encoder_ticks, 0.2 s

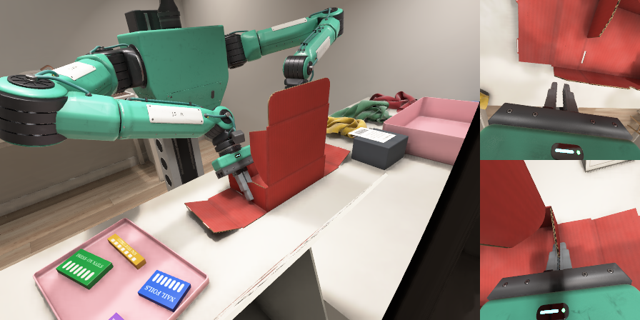R joints 89 35 -112 123 41 -77 103, 541 -121 804, 56 -3 -83, -5 -100 0, 2. L joints 105 49 -116 128 91 -66 74, 441 174 861, 0 -13 -99, -4 -99 13, 13. Torso joints 551. Base. Camera 940 -463 1184, -69 55 -46, 66 75 -9
3060,2449,772,3452,2516,1174,3223,2,3248,2606,732,3503,3088,1301,2886,13,551,0,0,2048

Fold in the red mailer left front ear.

3046,2447,758,3451,2478,1173,3237,0,3195,2586,701,3503,2968,1332,2940,13,550,0,0,2048
